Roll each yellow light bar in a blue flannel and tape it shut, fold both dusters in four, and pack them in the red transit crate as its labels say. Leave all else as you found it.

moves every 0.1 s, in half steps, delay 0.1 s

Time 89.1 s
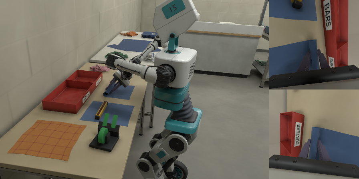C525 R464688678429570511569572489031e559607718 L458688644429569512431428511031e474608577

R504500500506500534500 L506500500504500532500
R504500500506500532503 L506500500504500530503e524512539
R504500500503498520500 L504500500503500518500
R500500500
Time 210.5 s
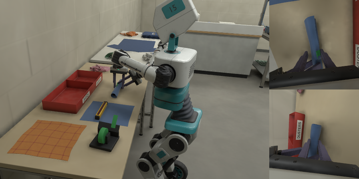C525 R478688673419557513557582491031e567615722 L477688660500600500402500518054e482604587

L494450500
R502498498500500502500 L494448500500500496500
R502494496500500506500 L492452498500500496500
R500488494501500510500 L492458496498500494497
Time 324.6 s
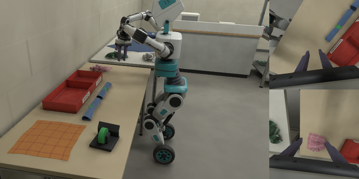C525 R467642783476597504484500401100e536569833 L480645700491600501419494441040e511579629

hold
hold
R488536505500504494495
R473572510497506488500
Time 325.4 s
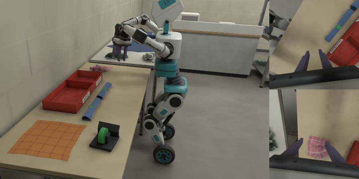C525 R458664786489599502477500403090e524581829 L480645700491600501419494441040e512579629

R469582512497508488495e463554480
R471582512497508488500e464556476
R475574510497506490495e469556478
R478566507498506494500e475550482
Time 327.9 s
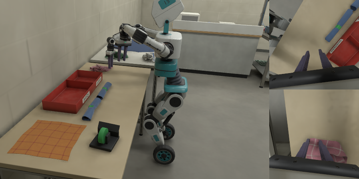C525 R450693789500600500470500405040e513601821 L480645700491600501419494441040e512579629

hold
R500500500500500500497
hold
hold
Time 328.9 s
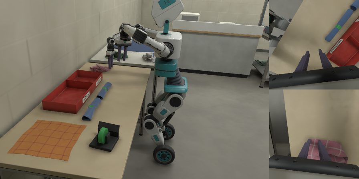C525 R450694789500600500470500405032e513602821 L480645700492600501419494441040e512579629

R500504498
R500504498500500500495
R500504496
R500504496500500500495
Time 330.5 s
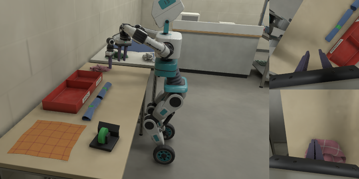C525 R449694787500600500470500405002e512602819 L480645700491600501419494441040e512579629

R500504498500500500504
R500504498500500500500
hold
hold
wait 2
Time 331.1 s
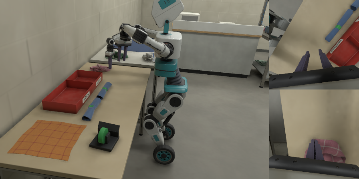C525 R449694787500600500470500405002e512602819 L480645700491600501419494441040e512579629

hold
R512490497
R524476493
R529470490
R535474488e515468515
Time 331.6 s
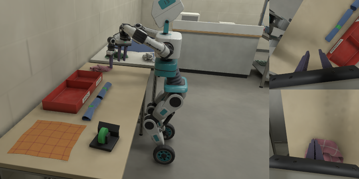C525 R452690785500600500470500405002e513600821 L480645700492600501419494441040e512579629

R545482483500498498500e515468513
R553490479500496498500e517472517
R561494474500494500500e517474517
R565496474e517476517
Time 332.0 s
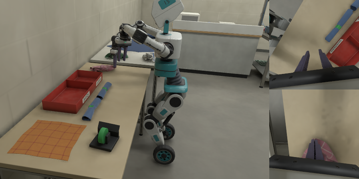C525 R465687781499600500472500404002e518591826 L480645700492600501419494441040e512579629

R566498472500496498500e515478511
R566498472500494498500e512478507
R566500470498494498500e512480507
R566498472498496498500
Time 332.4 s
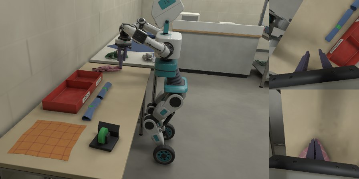C525 R479686774500600500476500403002e521586828 L480645700492600501419494441040e512579629

R566498472500496500500
R566498470500494500500
R566498470500494498500
R566500472500496498500e503482490
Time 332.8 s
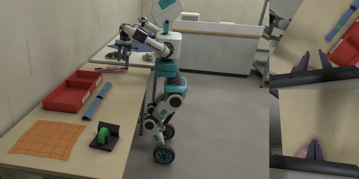C525 R494686768500600500479500402002e523583827 L480645700492600501419494441040e512579629

R564500472500496498500e503478486
R566498472500494498500
R566498472500494500500
R561498474500496500500
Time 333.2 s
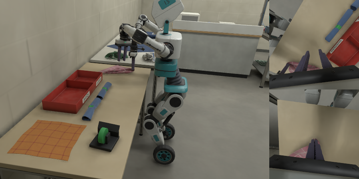C525 R507686762500600500483500402002e523579825 L480645700492600501419494441040e512579629

R537498484
R512500495498498498500
R502502500
hold
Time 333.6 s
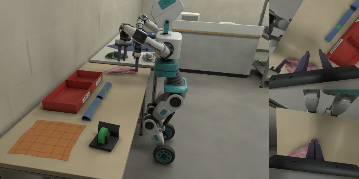C525 R514686760500600500484500401002e523578822 L480645700492600501419494441040e512579629

hold
hold
R500502500500500500510 L478520529502496500500
R500504500500500500507 L458542561504490500497
R498506500 L450550573504488500500
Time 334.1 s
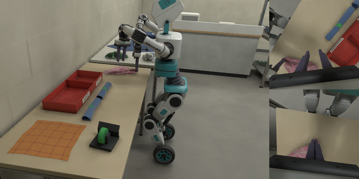C525 R514686759500600500484500401004e523578822 L477648704492600502421494439040e510579631

R500506500 L448548571504490502500
R500506500 L450546569504490504500e462510566
R500506500500500500505 L450548569506488504500e464514570
R500506500 L448548571506488502500e466522568
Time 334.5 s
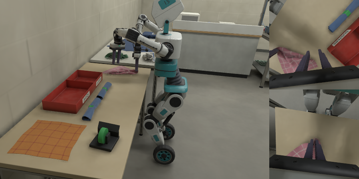C525 R514687759500600500484500401009e522578822 L464660722491600504427496432037e498583650

R500506500500500500513 L448548571506488502500e468528570
R500506500 L448548571504490502500e472532572
R500506500500500500504 L450548569504490502500e476536574
R500506500 L450546571506488502500e482538573
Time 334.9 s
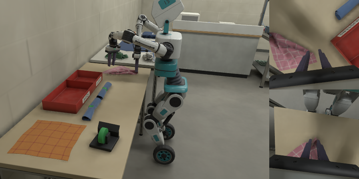C525 R514689759500600500484500401026e521579821 L453671737491599506433498426037e491590667

R500504500500500500504 L450546569506488504497
R498498502 L452546565504490504500
R498492504500500500505 L457544557504492502500
R496480508 L467540544
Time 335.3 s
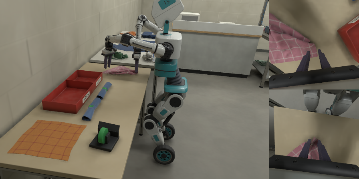C525 R513689760500600500484500401035e522579822 L443681751490599508439500421034e489600683

R497468510500500500503e519480515 L474538532502496502500
R495462514500502500500 L479536521
R493458518500504500500 L483534515
R491462525500510500500 L487528513
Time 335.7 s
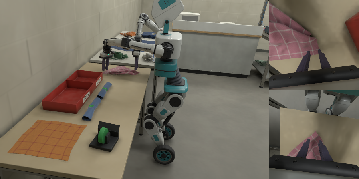C525 R512680763500600500483500402038e527575827 L438689757490599508440500420034e490608692

R490466531500518500500 L491520509
R490470537500526500500 L496512504
R489474543502532500500 L498506502
R489476545502534500500 L500506500
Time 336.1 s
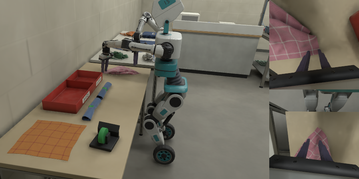C525 R510674771500600500465500406038e534573834 L437692758489599509440500420034e490611694

R489476545500534500497 L500506500
R489476545500534500497e538492530 L500506500
R489476543500532500497e533490522 L500504500
R494486526500520500497
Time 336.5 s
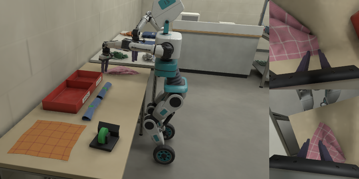C525 R507668781500600499442499419035e542572841 L437693758489599509440500420034e490611694

hold
L500502500
hold
hold
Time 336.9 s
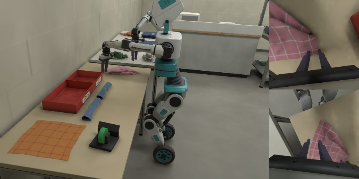C525 R507668782500600500440499420035e543572842 L437693758489599509440500420034e490611694

hold
R483508511502500500500 L500502500500500500495
R467516522504500502500e488520507 L502502502500500500490
R462520526504500504500e489526511 L502504504500500500490
R462518526502500504500e491526513 L502502504500500500490
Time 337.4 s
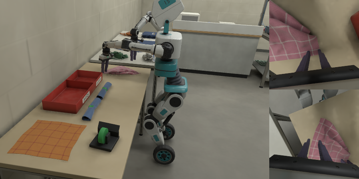C525 R504669784499600501440500420035e541574843 L437693758489599508440500420034e490611694

R464518526502500504500e491524511
R461518524502500504500e491526509 L502504502500500500490
R461518524502500504500e490522507 L502502504500502500490
R464518526504500506500e492516504 L502502504
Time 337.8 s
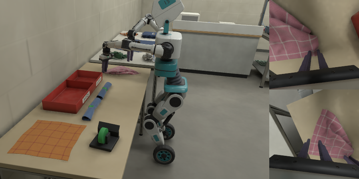C525 R494674791496600503440500420035e539581845 L438693758488599508440500420023e490611695

R464520526e490522505 L502504504500500500497
R463520524502500504500e491532509 L502502502500500500494
R462518526502500504500e490526507 L502504502
R462518526504500506500 L502504504
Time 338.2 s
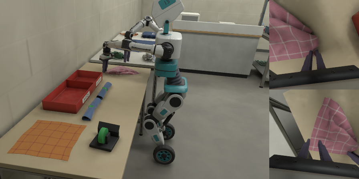C525 R486678796493600505440500420035e537586847 L438693759488599508440499420014e490611695

R463518524
R463518524502500504500 L502504502500500500495
R461518524502500504500 L502504502
R465518522502500504500 L502504502
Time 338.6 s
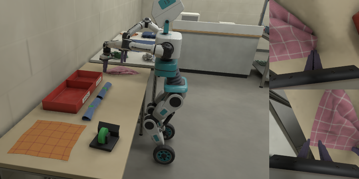C525 R478682802490599507439500420035e534589846 L438693759488599508440499420002e490611695

R479518515502500504500 L502504502
R492518506e496516502
R500516500e496520504
R500514500e498518506
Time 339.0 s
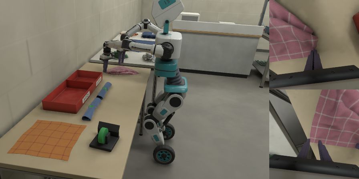C525 R474686805489599508440500420035e533593847 L439693760488599508440499420002e490611695

R500510500e498512502
hold
hold
hold
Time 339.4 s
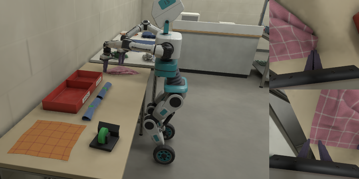C525 R474688805489599508439500420035e533594847 L439693760488599508440499420002e490611695

R496508500
R492518502
R492520504
R492516502
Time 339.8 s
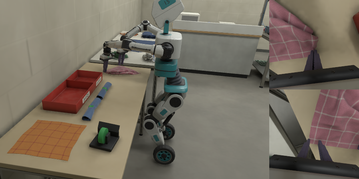C525 R473690805489599508440500420035e532596847 L439693760488599508440499420002e490611695

R494514502
R498512502
R500510500
R500508500500500500495
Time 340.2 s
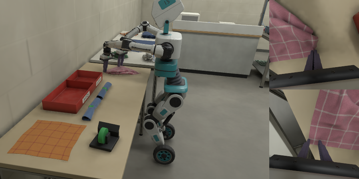C525 R472693805489599508440500420035e531597846 L439693760488599508440499420002e490611695

R498504498
R498504498500500500490
R498504498
R498504498500500500490
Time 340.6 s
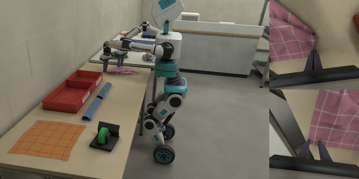C525 R472693805489599509440500420027e531597846 L439693760488599508440499420002e490611695

R498504498500500500495
R498504496500500500490
R498504496500500500490
R498504498500500500497
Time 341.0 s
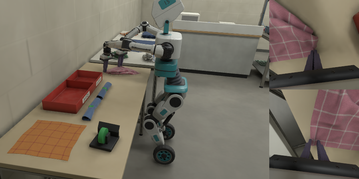C525 R472693804489599509440500420015e530597845 L439693760488599508440499420002e490611695

R498504498
R498504498498500500497
hold
R498504498500500500497
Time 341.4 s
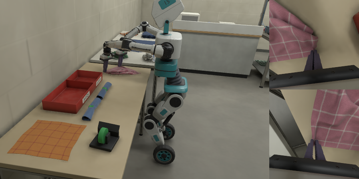C525 R471693804489599508440500420009e530597845 L439693760488599508440499420002e490611695

R498504496
hold
R498504498
hold
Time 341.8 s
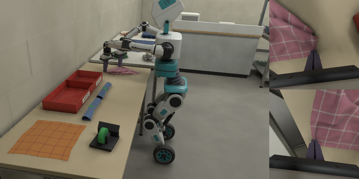C525 R471693804489599509440500420003e530597845 L439693760488599508440499420002e490611695

R500504498
hold
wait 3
R506482496 L506480496
R511458491 L511458491e497462480
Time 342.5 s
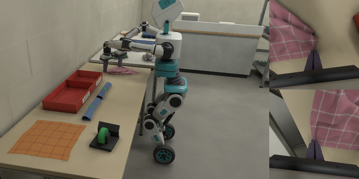C525 R471693803489599509440500420003e530597845 L439693760488599508439499420002e490610694

R513444489 L513442489502500500500e497454476
R515442489 L515440489e498460472
R517440487502502502500 L515438489502500502500e500456468
R521434485504502504500 L515434487504502504500e504450460
